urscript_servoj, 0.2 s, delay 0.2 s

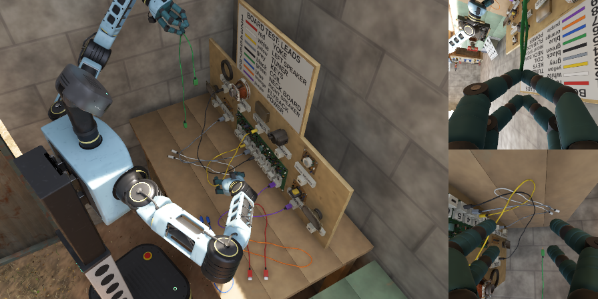R joints 102 87 -126 123 121 -30 -148, 422 -203 188, 32 70 -64, -91 42 0, 61, tips 19 -39 131, 19 38 131, -19 39 131, -19 -39 131. L joints 103 37 -45 67 117 -92 -117, 524 137 650, 22 -84 -50, 97 26 0, 0, tips 18 4 132, 19 -8 132, -19 -5 133, -19 5 133. Torso joints 763. Base. Camera -159 -811 1318, 45 49 -75, 73 -68 0
servoj([1.7825, 1.5223, -2.2042, 2.1488, 2.1042, -0.5270, -2.5811]) # right
rq_move(116) # right
set_thumb([0.019, -0.039, 0.131]) # right
set_index([0.019, 0.038, 0.131]) # right
set_middle([-0.019, 0.039, 0.131]) # right
set_ring([-0.019, -0.039, 0.131]) # right
servoj([1.8042, 0.6490, -0.7899, 1.1630, 2.0337, -1.6092, -2.0447]) # left
rq_move(255) # left
set_thumb([0.018, 0.004, 0.132]) # left
set_index([0.019, -0.008, 0.132]) # left
set_middle([-0.019, -0.005, 0.133]) # left
set_ring([-0.019, 0.005, 0.133]) # left
set_torso([0.763])
set_base([0.000, 0.000, 0.0000])

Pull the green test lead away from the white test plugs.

rq_move(115) # right
set_index([0.019, 0.039, 0.131]) # right
set_thumb([0.018, -0.008, 0.125]) # left
set_index([0.019, 0.011, 0.123]) # left
set_middle([-0.019, 0.016, 0.122]) # left
set_ring([-0.019, -0.016, 0.122]) # left
set_base([0.000, 0.000, -0.0001])
